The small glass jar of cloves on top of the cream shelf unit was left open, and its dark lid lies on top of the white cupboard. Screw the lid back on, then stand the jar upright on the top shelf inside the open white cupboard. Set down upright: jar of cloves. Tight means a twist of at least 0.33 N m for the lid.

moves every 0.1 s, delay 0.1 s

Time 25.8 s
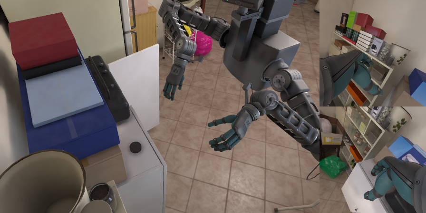C547 R521703451500600500450500413070t515505624i521590626m504589625r488590622e514646562 L544668365412547495504519598082t515502625i521405625m504405625r488404622e662698371

R502538489500492500500 L480508490505481505500
R502537488500491500500 L480507491505480504500
R502538489500491500500 L479506492505480503500
R502538489499492500500 L479505493505480503500
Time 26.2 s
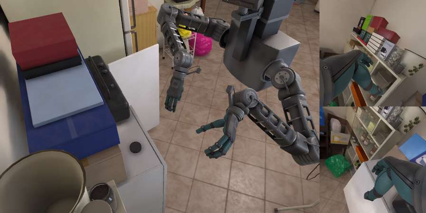C547 R522716447500600501459501409070t515505624i521590626m504589625r488590622e512652559 L537670361413543477480513597082t515502625i521405625m504405625r488404622e647703371

R502537489499492500500 L479503493505481503500
R502535489500492500500 L479503492505481502500
R501530491500493500500 L479503492505481502500
R502526493500495500500 L481503494504483502500
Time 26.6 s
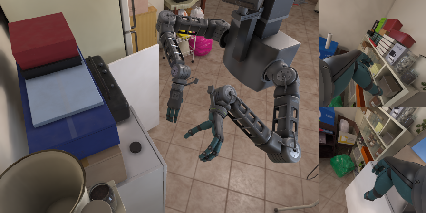C547 R523733442500600501471501404070t515505624i521590626m504589625r488590622e510662552 L528671357421542455452504587082t515502625i521405625m504405625r488404622e621707376

R501519494499496500500 L485502495503486502500
R501514495499497500500 L490501496502490501500e480494506
R500508497500498500500 L494501497501494501500
R500504499
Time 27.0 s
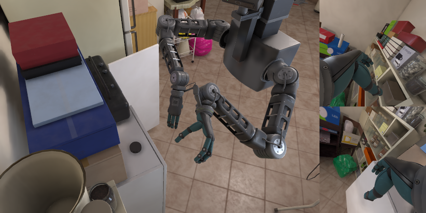C547 R523739440500600500475500403070t515505624i521590626m504589625r488590622e510665550 L523672355428542445439500579082t515502625i521405625m504405625r488404622e611706379

hold
hold
hold
B504500500
B514500500
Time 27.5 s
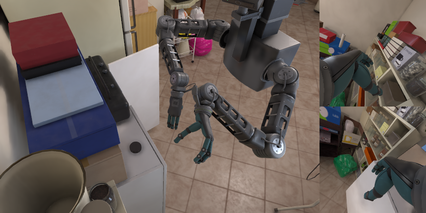C547 R523739440500600500476500403070t515505624i521590626m504589625r488590622e509666550 L523672355428542444439500579082t515502625i521405625m504405625r488404622e611706379

L499499500 B528500500
B542501501
B554501501
B562501501
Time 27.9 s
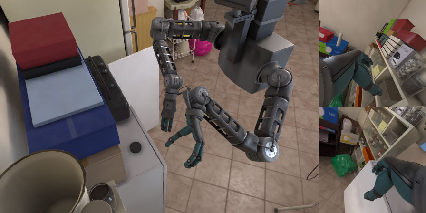C547 R510739433500600500476500403070t515505624i521590626m504589625r488590622e496666543 L510672348428542444439500579082t515502625i521405625m504405625r488404622e598706372

B566500501
B567500501
B564501501
B557501500
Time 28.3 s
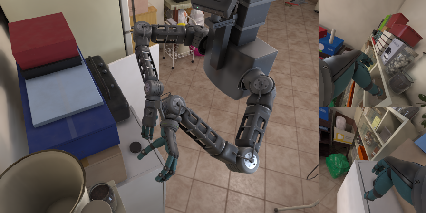C547 R486739421500600500476500403070t515505624i521590626m504589625r488590622e472666531 L486672336428542444438500579082t515502625i521405625m504405625r488404622e574706360

B547500500
B535500500
B521500501
hold
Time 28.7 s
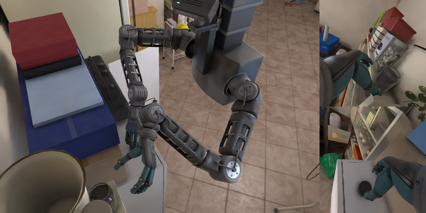C547 R472739414500600500476500403070t515505624i521590626m504589625r488590622e460666525 L473672329429542444438500579082t515502625i521405625m504405625r488404622e562706354

hold
hold
hold
hold
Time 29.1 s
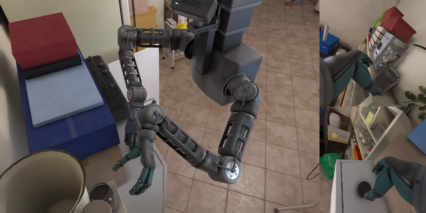C547 R472739414500600500476500403070t515505624i521590626m504589625r488590622e458666524 L473672329429542444438500579082t515502625i521405625m504405625r488404622e560706353

hold
R499506500t500501500i500498500m500499500r500498500 L496501497500498500500t500499500i500502500m500501500r500501500
R498513501t500504500 L491503493500495500500t500496500i500503500m500502500
R497522502t500501500m500499500r500499500 L484505489500492500500t500499500i500501500m500501500r500501500
